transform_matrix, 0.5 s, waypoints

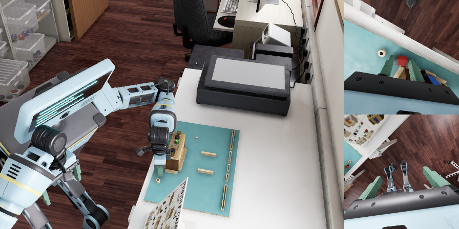R 340 -133 333, 0 0 -100, 0 -100 0, 110. L 353 321 27, 0 1 -100, -63 77 1, 39. Base. Camera 1047 -508 1257, -46 61 -65, 79 62 1
right matrix: 1.000 0.000 0.000 0.340 0.000 -1.000 0.000 -0.133 0.000 0.000 -1.000 0.333; gripper: 0.110
left matrix: -0.775 -0.632 -0.002 0.353 -0.632 0.775 0.007 0.321 -0.003 0.006 -1.000 0.027; gripper: 0.039
base: 0.000 0.000 0.000

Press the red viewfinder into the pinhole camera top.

right matrix: 1.000 0.000 0.000 0.339 0.000 -1.000 0.000 -0.134 0.000 0.000 -1.000 0.333
left matrix: -0.780 -0.625 -0.001 0.353 -0.625 0.780 0.007 0.321 -0.004 0.006 -1.000 0.027; gripper: 0.000
